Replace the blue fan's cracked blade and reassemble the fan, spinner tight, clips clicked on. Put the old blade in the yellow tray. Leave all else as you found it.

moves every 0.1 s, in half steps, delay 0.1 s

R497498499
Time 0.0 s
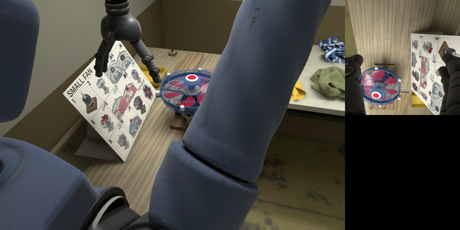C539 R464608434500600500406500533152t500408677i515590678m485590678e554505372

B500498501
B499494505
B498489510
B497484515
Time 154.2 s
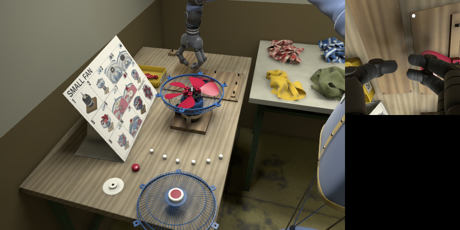C539 R520683574495600502577504436017t500480659i515519660m485519660e628572588

R568500458496582491500e527510509
R565498456496582491500e524514508
R564498452498584489500e519502504
R556498454498572489500e513482499
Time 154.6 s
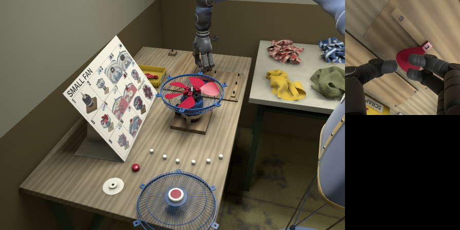C539 R534683565502600500525499403017t500480659i515519660m485519660e635573589

R542498459499556491500e505466492
R527498471500536496500e502472492
R513496487501516497500e500486496
hold
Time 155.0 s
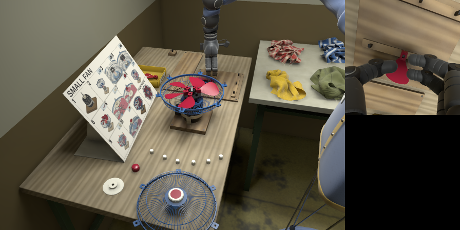C539 R542683558505600499489499401017t500480659i515519660m485519660e636567588

hold
hold
R500512496t500495500i500505500m500505500
R497528495499500498500
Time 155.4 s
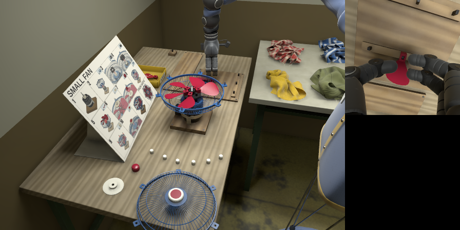C539 R542683558506600498489499401017t500479659i515519660m485519660e636567588

R498534497
R499530498i500502500m500502500
R501524497
R502518496
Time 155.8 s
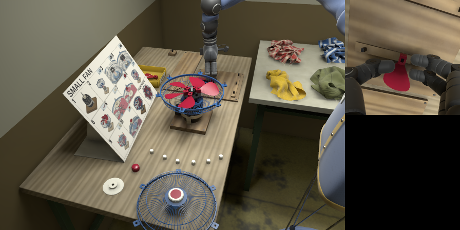C539 R542691558507600498489499401026t500475659i515524660m485524660e633571589

hold
R501500497
hold
hold
Rt500505500i500496500m500496500
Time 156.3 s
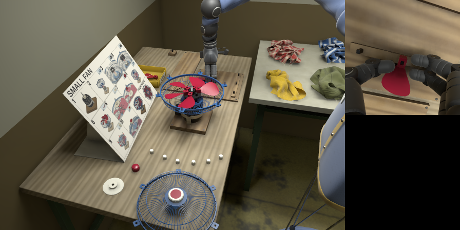C539 R542693558507600498489499401027t500474659i515524660m485524660e633572589

Rt500506500i500495500m500495500
R503496498502500499500i500495500m500495500
Rt500504500i500495500m500495500
R501498497i500495500m500495500
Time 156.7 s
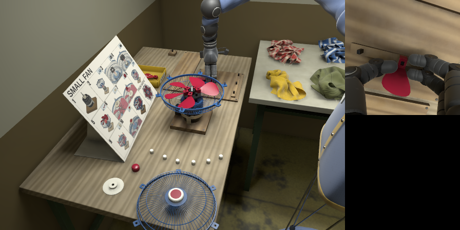C539 R542693558508600498489499401016t500480659i515519660m485519660e633572589

Rt500503500i500495500m500495500
Rt500498500i500498500m500499500
Rt500501498i500498498m500498498
Rt500502498
Rt500504499i500497499m500497499
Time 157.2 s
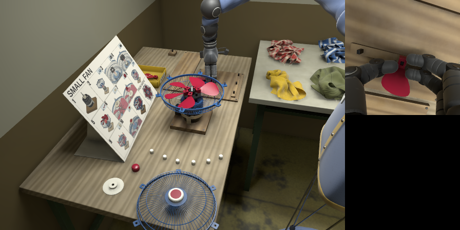C539 R542693558508600498489499401012t500481658i515516660m485516660e633572589

Rm500498500
hold
Rt500502499
hold
R501496497
R501490497e502494499
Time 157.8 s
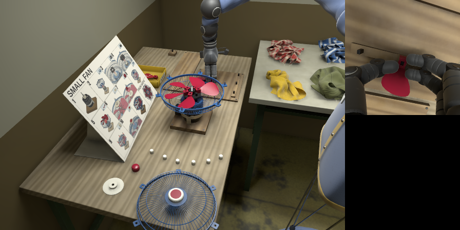C539 R542693558507600498489499401012t500482658i515516660m485516660e633572589

R501484497
R501478497t500503498i500496498m500497499
R501476497t500504498
R501468497i500496498m500496499
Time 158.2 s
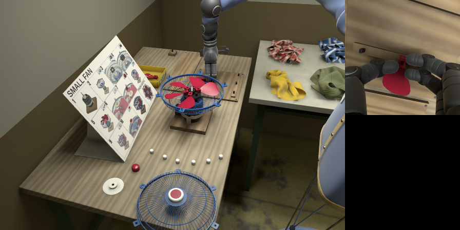C539 R542690558507600498488499401011t500482658i515515660m485515660e633569588

R498454494500496500500t500505498
R495428482498484501500t500506497i500495498m500496498e506468491
R493404467498470501500m500495498e503454486
R488388455498460501500t500507496i500494497m500495497e495448482
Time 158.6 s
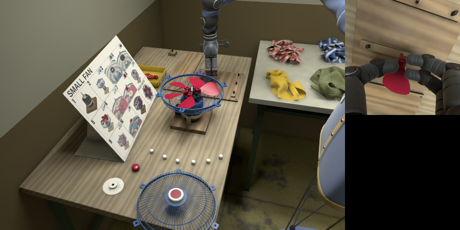C539 R541678556507600498496498400011t500482659i515515660m485515660e635563586

R485384450498454501500m500494497e492440477
R484384449498450501500t500508496i500493497e490438473
R486386445498448501500e489440472
R482398435497440502500t500509495m500493496e481444470
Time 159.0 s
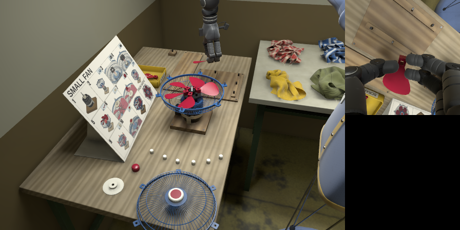C539 R538654546505600499531498405010t500482659i515515660m485515660e634549581

R478416426497430502500i500492496e475442464
R476446418498424501500t500510494e471418447
R476472415498420501500e470410438
R476488415499420503500e468436450
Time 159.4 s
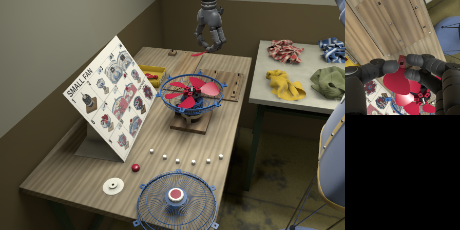C539 R533640531504600501574498433010t500482659i515515660m485515660e627532569

R478496417498420504500e464468466
R479498419498418504500e461480473
R477498420498420504500e458482472
R476498415499420503500e453492475
